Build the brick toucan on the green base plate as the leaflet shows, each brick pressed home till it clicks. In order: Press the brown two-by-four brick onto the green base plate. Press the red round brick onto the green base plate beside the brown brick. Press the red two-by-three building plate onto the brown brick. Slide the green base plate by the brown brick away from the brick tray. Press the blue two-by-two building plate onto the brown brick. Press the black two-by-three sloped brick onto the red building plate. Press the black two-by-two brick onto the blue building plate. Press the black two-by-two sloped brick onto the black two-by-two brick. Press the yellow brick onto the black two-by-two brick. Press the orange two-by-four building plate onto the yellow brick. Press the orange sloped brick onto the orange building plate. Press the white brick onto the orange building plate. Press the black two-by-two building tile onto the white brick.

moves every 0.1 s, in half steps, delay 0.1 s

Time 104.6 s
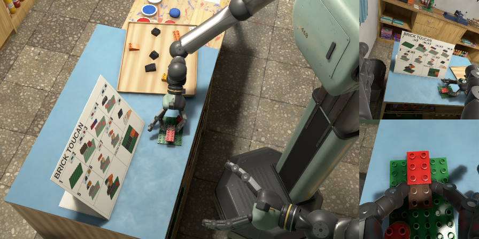C558 R501839449491574433400496509025t500478645i523581644m500521646r477584643e566756532 L534725337412525540534473590126t500576645i523426647m500426647r477426647e655747332

R482496431500504500500i500498501
R485498445500504500500
R488498454
R491498469
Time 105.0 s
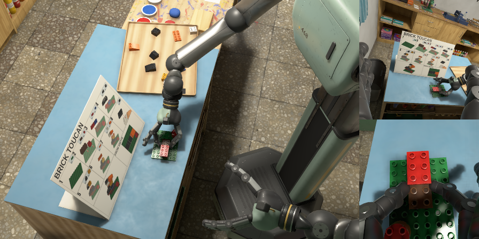C558 R497839433489574434401496512025t500478645i523578645m500521646r477584643e562759521 L534725337412525540534473590126t500576645i523426647m500426647r477426647e655747332

R495498481499502502500
R499496491
R503498499
hold
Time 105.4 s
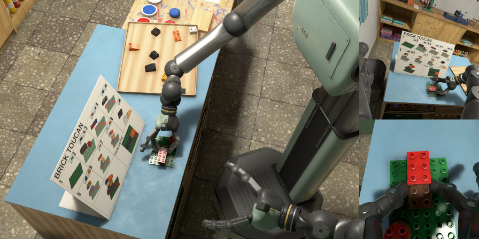C558 R495839428488574434401496513025t500478645i523578645m500521646r477584643e561759517 L534725337412525540534473590126t500576645i523426647m500426647r477426647e655747332

hold
Rt500516494m500476490r500504498
Rt500506498m500491497r500501499
R502496501t500499500m500500501r500499500
Rm500501500r500499501
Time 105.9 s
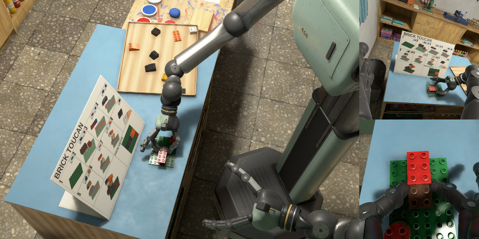C558 R495839428488574434401495513026t500478645i523578645m500522646r477586642e561759517 L534725337412525540534473590126t500576645i523426647m500426647r477426647e655747332

Rt500499500r500497502
Rt500499500m500500499
Rt500496500i500505498m500502500r500503498
Rt500492500i500511494m500506500r500510494
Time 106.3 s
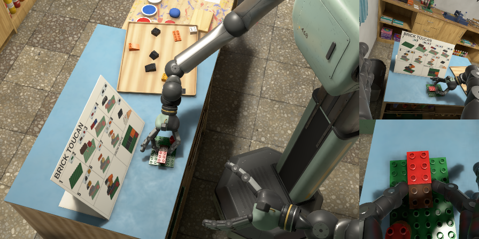C558 R495839427488574434401495513030t500476645i523578645m500524647r477583644e561759517 L534725337412525540534473590126t500576645i523426647m500426647r477426647e655747332

Rt500491500i500514492m500508500
Ri500513492m500505500r500510493
Rt500497500i500513491r500509493
Ri500510492r500508494
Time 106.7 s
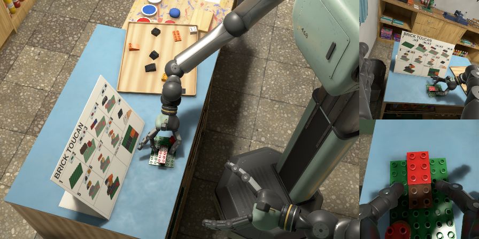C558 R495839427488574434401495513044t500469645i523591638m500531647r477592638e561759517 L534725337412525540534473590126t500576645i523426647m500426647r477426647e655747332

Ri500507494r500507494
Ri500504496r500505496
hold
Ri500502499r500502498
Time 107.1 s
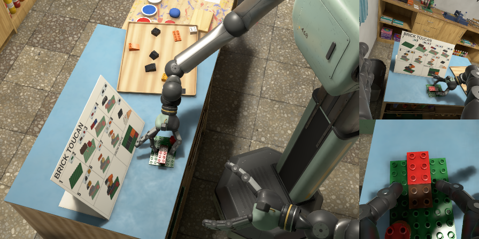C558 R495839427488574434401495513045t500468645i523601631m500531647r477601631e561759517 L534725337412525540534473590126t500576645i523426647m500426647r477426647e655747332

R501496503
R501490503
R501486503
R501478503
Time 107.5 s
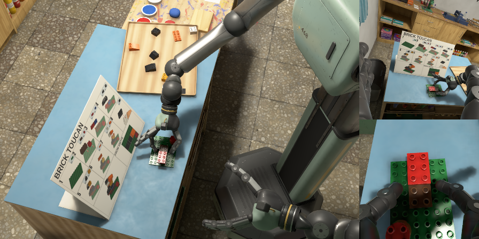C558 R495838428488574434401495513045t500468645i523603629m500531647r477602629e561759517 L534725337412525540534473590126t500576645i523426647m500426647r477426647e655747332

R503470508
R511466528
R522468554501498498500
R530480582501496498500
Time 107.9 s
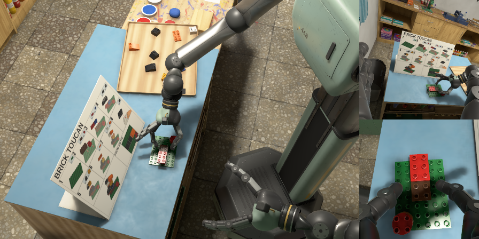C558 R497832431488574434401495513045t500468645i523603629m500531647r477603629e563759521 L534725337412525540534473590126t500576645i523426647m500426647r477426647e655747332

R535492599501494498500e522476577
R537498609501494498500
R533500609501494498500
R522500609501494496500
